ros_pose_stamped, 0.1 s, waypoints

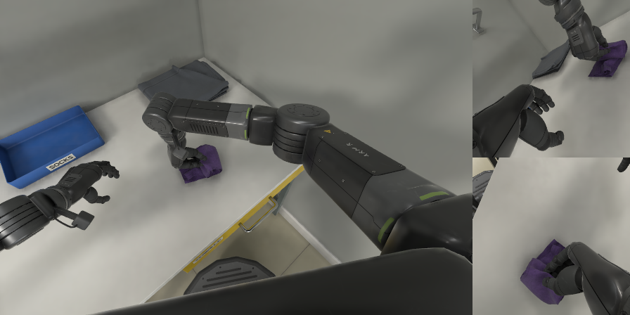R 447 34 859, 18 -66 -73, -20 70 -68, 1, tips 15 36 126, 23 53 126, 3 51 128, -13 48 122, -27 49 109. L 386 284 887, 24 -9 -97, -91 32 -26, 48, tips 15 -15 125, 21 -79 125, 4 -78 125, -13 -79 121, -27 -81 109. Base. Head -10 56. Camera 65 -9 1433, 54 -10 -83, -17 -99 0
right_pose: {position: {x: 0.4472, y: 0.0339, z: 0.8586}, orientation: {x: -0.129, y: 0.922, z: -0.362, w: 0.048}}
right_gripper: {position: 0.0014}
right_thumb: {thumb_x: 0.0153, thumb_y: 0.0358, thumb_z: 0.1257}
right_index: {index_x: 0.0227, index_y: 0.0529, index_z: 0.1263}
right_middle: {middle_x: 0.0032, middle_y: 0.0515, middle_z: 0.1275}
right_ring: {ring_x: -0.0129, ring_y: 0.0479, ring_z: 0.1222}
right_little: {little_x: -0.0274, little_y: 0.0492, little_z: 0.1094}
left_pose: {position: {x: 0.3862, y: 0.2842, z: 0.8871}, orientation: {x: -0.572, y: 0.810, z: -0.107, w: 0.074}}
left_gripper: {position: 0.0480}
left_thumb: {thumb_x: 0.0152, thumb_y: -0.0152, thumb_z: 0.1246}
left_index: {index_x: 0.0210, index_y: -0.0787, index_z: 0.1254}
left_middle: {middle_x: 0.0038, middle_y: -0.0779, middle_z: 0.1252}
left_ring: {ring_x: -0.0126, ring_y: -0.0789, ring_z: 0.1212}
left_little: {little_x: -0.0273, little_y: -0.0809, little_z: 0.1093}
base: {forward: 0.0000, left: 0.0000, turn_left: 0.000}
head: {pan: -0.173, tilt: 0.978}

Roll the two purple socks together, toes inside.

right_pose: {position: {x: 0.4397, y: 0.0581, z: 0.8393}, orientation: {x: -0.136, y: 0.898, z: -0.414, w: 0.062}}
right_gripper: {position: 0.0000}
right_thumb: {thumb_x: 0.0171, thumb_y: 0.0627, thumb_z: 0.1153}
right_index: {index_x: 0.0199, index_y: 0.0380, index_z: 0.1202}
right_middle: {middle_x: 0.0048, middle_y: 0.0415, middle_z: 0.1223}
right_ring: {ring_x: -0.0124, ring_y: 0.0474, ring_z: 0.1216}
right_little: {little_x: -0.0274, little_y: 0.0494, little_z: 0.1093}
left_pose: {position: {x: 0.3872, y: 0.2839, z: 0.8867}, orientation: {x: -0.574, y: 0.808, z: -0.106, w: 0.074}}
left_thumb: {thumb_x: 0.0153, thumb_y: -0.0153, thumb_z: 0.1246}
left_index: {index_x: 0.0208, index_y: -0.0782, index_z: 0.1248}
left_middle: {middle_x: 0.0038, middle_y: -0.0771, middle_z: 0.1250}
left_ring: {ring_x: -0.0126, ring_y: -0.0789, ring_z: 0.1211}
left_little: {little_x: -0.0272, little_y: -0.0809, little_z: 0.1093}
base: {forward: 0.0000, left: 0.0002, turn_left: 0.000}
head: {pan: -0.164, tilt: 0.976}
